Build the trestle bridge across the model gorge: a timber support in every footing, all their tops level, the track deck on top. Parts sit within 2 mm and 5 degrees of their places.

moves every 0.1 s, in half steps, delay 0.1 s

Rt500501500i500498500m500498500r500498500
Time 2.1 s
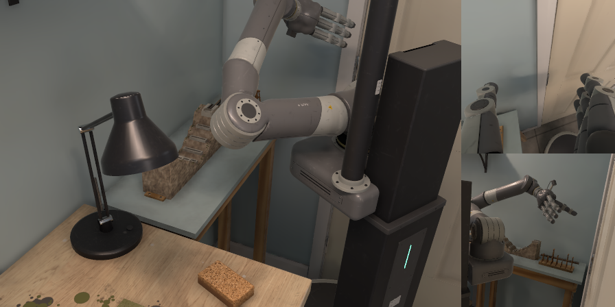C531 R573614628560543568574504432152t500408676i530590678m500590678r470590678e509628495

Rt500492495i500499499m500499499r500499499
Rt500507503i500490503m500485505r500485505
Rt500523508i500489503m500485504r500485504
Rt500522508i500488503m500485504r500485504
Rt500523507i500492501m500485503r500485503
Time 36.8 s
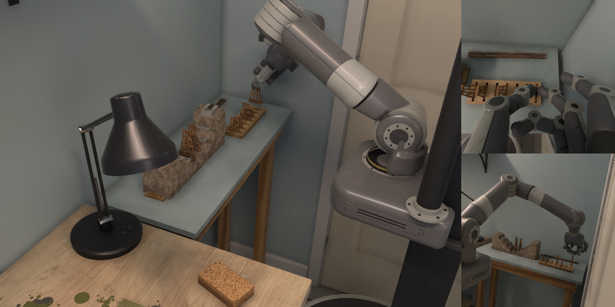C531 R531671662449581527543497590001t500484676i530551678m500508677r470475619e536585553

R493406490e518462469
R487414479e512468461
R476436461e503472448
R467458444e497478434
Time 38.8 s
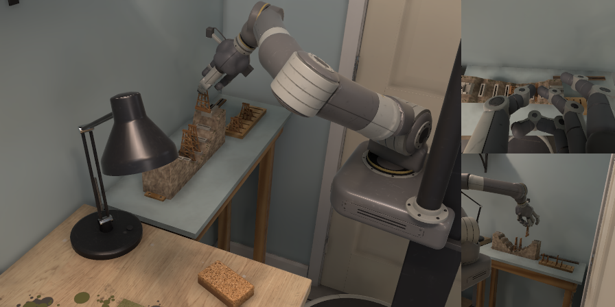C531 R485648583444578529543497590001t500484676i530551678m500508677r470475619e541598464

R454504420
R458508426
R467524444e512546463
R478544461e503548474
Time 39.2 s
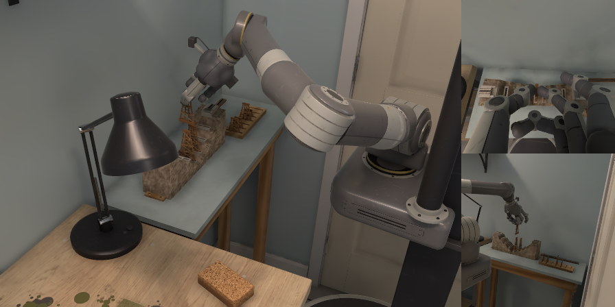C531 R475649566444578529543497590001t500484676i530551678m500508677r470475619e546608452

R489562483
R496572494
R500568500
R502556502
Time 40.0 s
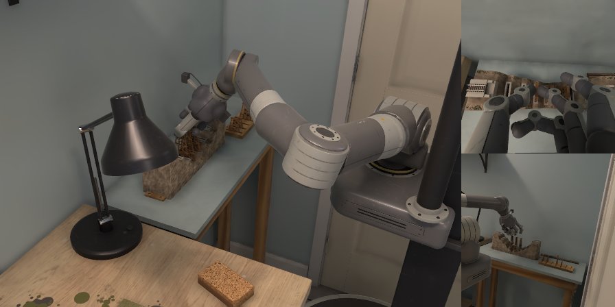C531 R473671562444578529543497590001t500484676i530551678m500508677r470475619e544621449

hold
R500502500
hold
hold
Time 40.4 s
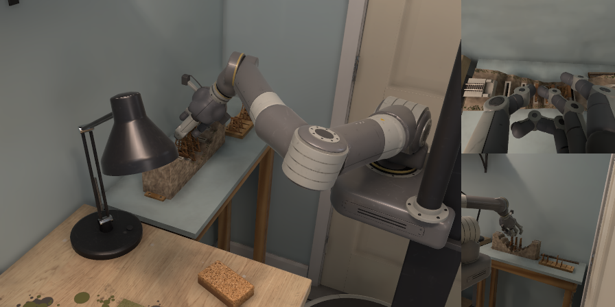C531 R473672562444578529543497590001t500484676i530551678m500508677r470475619e544621449

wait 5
R500502500
R500504500
R500504500
R500504500
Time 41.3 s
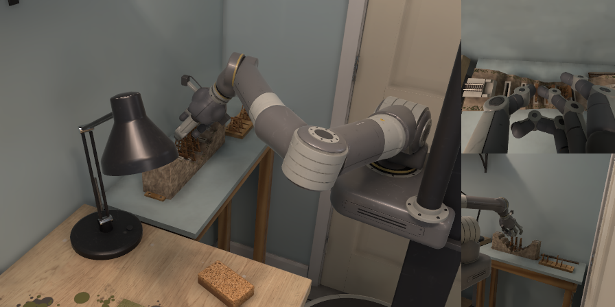C531 R473672562444578529543497590001t500484676i530551678m500508677r470475619e544622449

R502504500
R504504500498500502500
R506504500
R504502502496498502500
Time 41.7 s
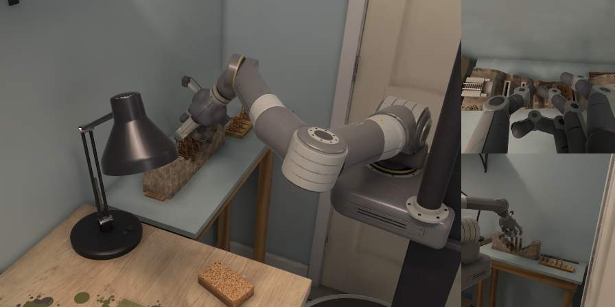C531 R473673562443578528543498590001t500484676i530551678m500508677r470475619e544622449

R502502502
R502504502
R500504500498500498500
R496504500496500496500e492500506
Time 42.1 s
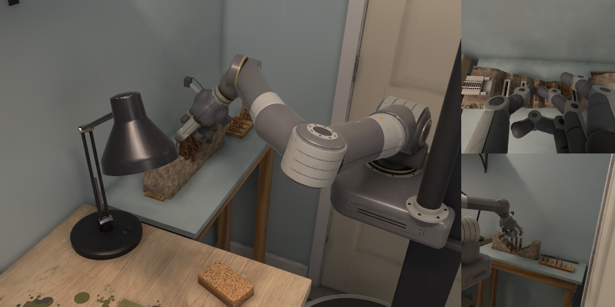C531 R474674562443578526542500591001t500484676i530551678m500508677r470475619e543620450

R494502502498500496500
R492502500498500494500
hold
hold
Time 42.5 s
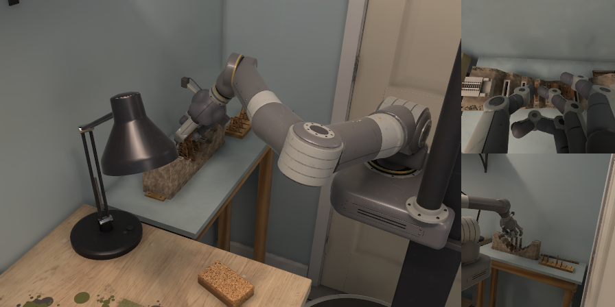C531 R472675562446580525542501591001t500484676i530551678m500508677r470475619e542620452

R500500500
hold
hold
Rt500489499m500504503
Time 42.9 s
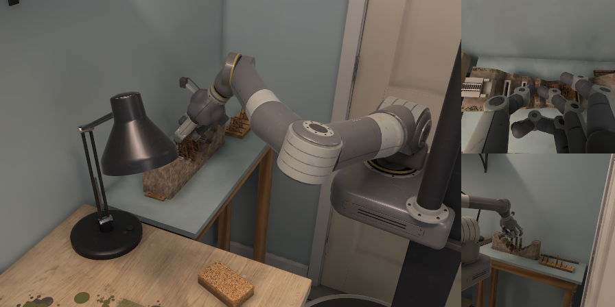C531 R472675562446580525542501591001t500484676i530551678m500508677r470475619e542620452

Rt500491498m500506504
Rt500492497m500507504
Rt500494500m500503501
Rt500499501m500498499
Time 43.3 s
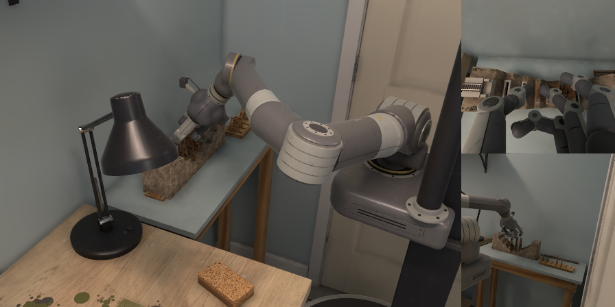C531 R472675562446580525542501591014t500476674i530551678m500514680r470475619e542620452

Rt500501502m500497498
Rt500503501
hold
hold
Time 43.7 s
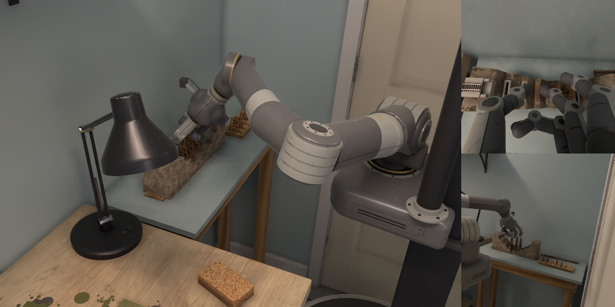C531 R472675562446580524542501591011t500476676i530551678m500511678r470475619e542620452

hold
R500486500
R500470502
R507460510
R513456521
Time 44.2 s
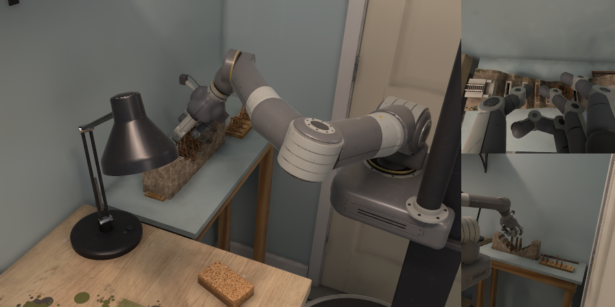C531 R472671562446580524542501591011t500477676i530551678m500511678r470475619e542616452

R526466545
R542480568500500498500
R550492582e467458560
R553500587
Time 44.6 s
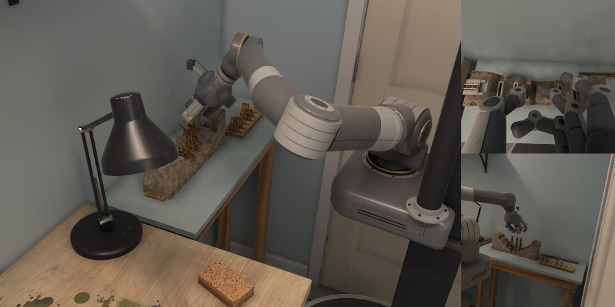C531 R480664574446581524542500591011t500477676i530551678m500511678r470475619e537606462

R555504587502502498500
R557502589
R555502587
R555502589502500498500e472470588
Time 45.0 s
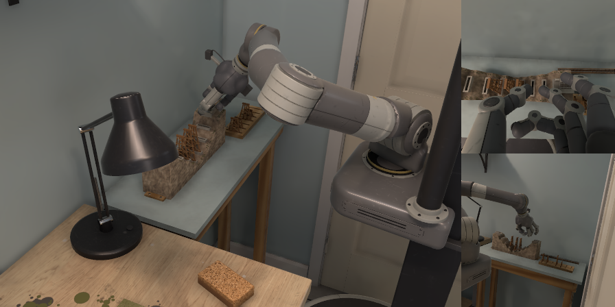C531 R492665593447581525542499591011t500477676i530551678m500511678r470475619e531596480

R555502589
R555502587502502498500
R555502587
R555502589502502498500e489482595
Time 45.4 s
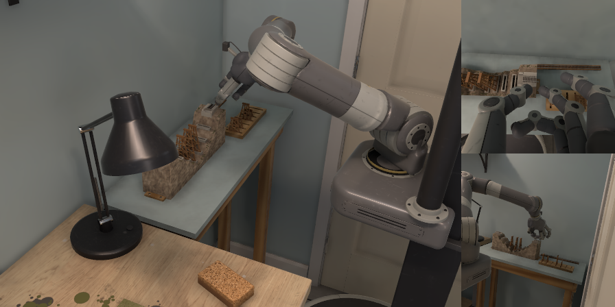C531 R504665613448582526542498591011t500477676i530551678m500511678r470475619e527590502

R555502589e493488596
R554508585e499490596
R548524576e499500590
R539542562e494514578
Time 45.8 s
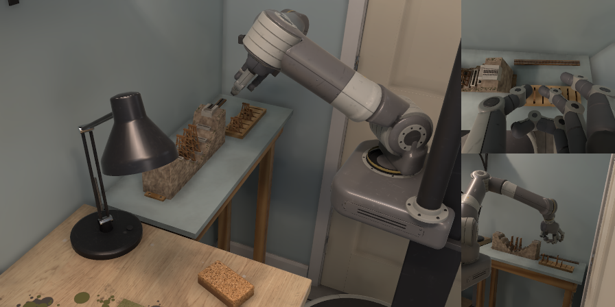C531 R516667632449582527543497590011t500477676i530551678m500511678r470475619e527588523

R526558543
R515562523
R507552510
R502542502
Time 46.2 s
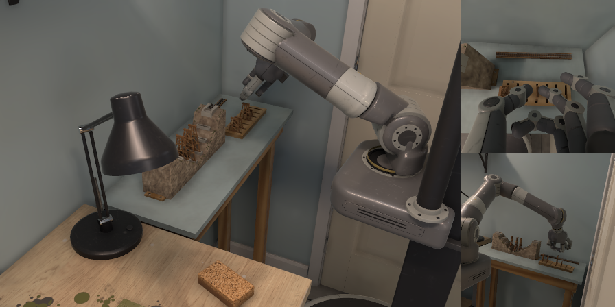C531 R521679641449582526543497590011t500477676i530551678m500511678r470475619e525593534

R502528500
R502518500
R500512498
R498506498
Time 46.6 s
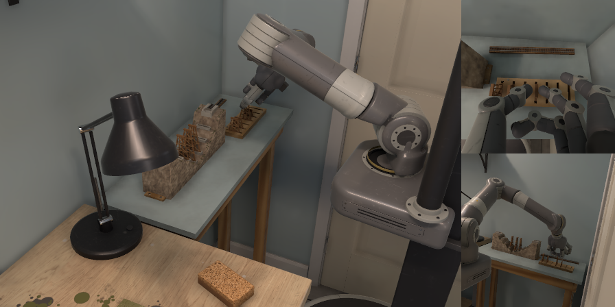C531 R522685641449582527543497590011t500477676i530551678m500511678r470475619e524596535

R500502500
hold
hold
hold
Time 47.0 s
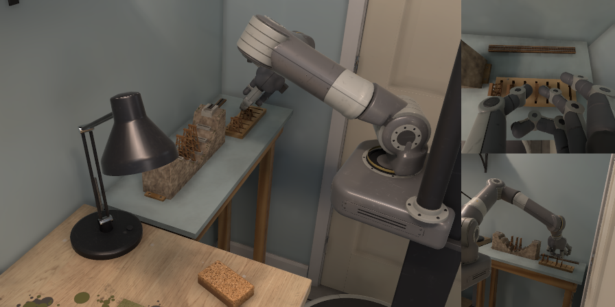C531 R522686641449582527543497590011t500477676i530551678m500511678r470475619e524596535

hold
hold
Rt500506500m500495497
hold
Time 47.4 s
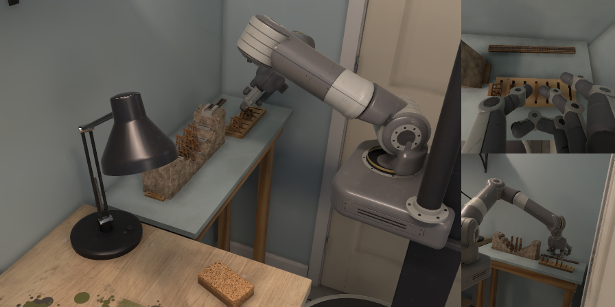C531 R522686641449582527543497590010t500477676i530551678m500511678r470475619e524596535

hold
Rt500504500
Rt500506500m500496498
Rt500507499m500495497
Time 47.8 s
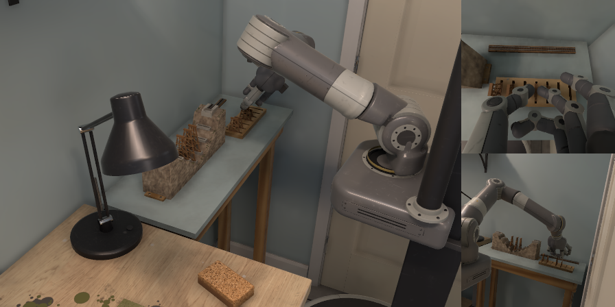C531 R522686641449582527543497590003t500482676i530551678m500508676r470475619e524596535

Rt500508499m500493496
Rt500507498m500492496
Rt500506497m500489495
Rt500505496m500487494
